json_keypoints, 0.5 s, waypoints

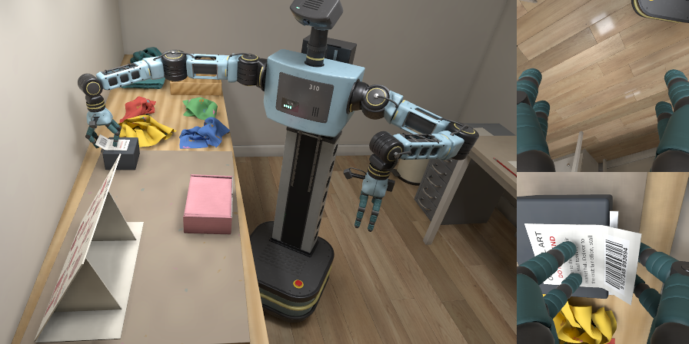R 428 -629 900, -6 9 -99, 53 -84 -11, 47, tips 19 -33 131, 19 31 131, -19 31 131, -19 -31 131. L 374 325 951, 0 0 -100, -99 -14 0, 112, tips 19 67 131, 19 -66 131, -19 -66 131, -19 66 131. Base. Camera 1331 375 1669, -76 -32 -57, -44 89 8
{"right": {"points": [435.3, -639.6, 1019.0, 410.5, -600.5, 903.3, 446.3, -657.1, 896.1], "thumb": [18.6, -32.8, 131.1], "index": [18.6, 30.8, 130.9], "middle": [-18.6, 30.8, 131.1], "ring": [-18.6, -30.6, 131.0]}, "left": {"points": [374.9, 325.2, 1070.5, 309.1, 316.0, 950.8, 439.6, 334.0, 950.2], "thumb": [18.8, 66.6, 130.8], "index": [18.6, -66.3, 131.0], "middle": [-18.6, -66.1, 131.0], "ring": [-18.6, 66.0, 130.9]}, "base": [0.0, 0.0, 0.000]}

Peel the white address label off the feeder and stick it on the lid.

{"right": {"points": [436.0, -640.8, 1021.4, 416.2, -609.3, 903.8, 446.8, -657.5, 899.6], "thumb": [18.6, -28.3, 131.1], "index": [18.6, 27.1, 130.8], "middle": [-18.6, 27.2, 131.0], "ring": [-18.6, -26.9, 130.9]}, "left": {"points": [374.8, 325.3, 1070.5, 309.1, 316.0, 950.8, 439.6, 334.0, 950.3], "thumb": [18.9, 66.6, 130.8], "index": [18.6, -65.6, 131.2], "middle": [-18.6, -66.5, 131.1], "ring": [-18.6, 66.5, 131.4]}, "base": [0.1, 0.2, 0.000]}
